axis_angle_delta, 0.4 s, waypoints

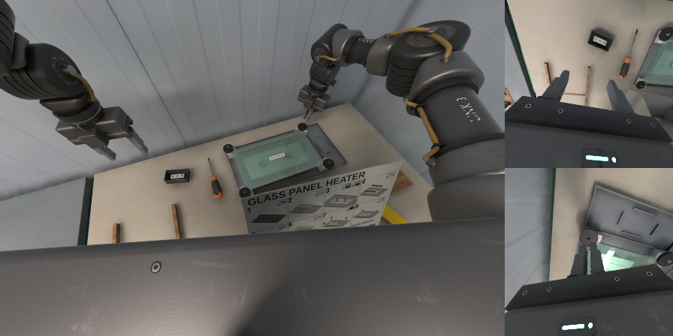R 659 -276 947, 1 1 -100, -69 -72 -1, 8. L 388 304 1117, 0 0 -100, 16 -99 0, 70. Base. Camera 116 -4 1476, 49 -3 -87, -6 -100 0

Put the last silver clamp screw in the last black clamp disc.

right position: 0.0 0.0 -1.5; rotation: -1.00 -0.07 0.05 0.5; gripper: 0.0
left position: 0.0 0.0 -1.5; rotation: -0.87 -0.49 -0.07 0.7
base: -0.1 0.0 0.0
